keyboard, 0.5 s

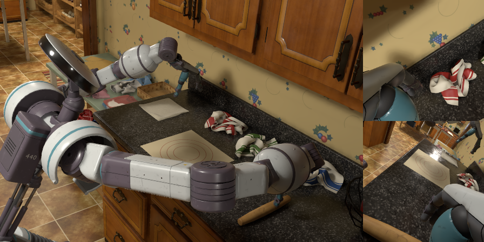R 376 957 1241, 0 100 0, -53 0 85, 68, tips 21 15 154, 30 101 155, 6 106 154. L 83 847 1883, 0 100 0, -79 0 -61, 119, tips 22 14 152, 30 -130 154, 6 -130 154. Base. Camera 1957, 3 47 88, 100 -6 0

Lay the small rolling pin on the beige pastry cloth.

R> f4 w3 q3 z2 thumb 0 -3 0 index 0 3 0 middle 0 -1 0
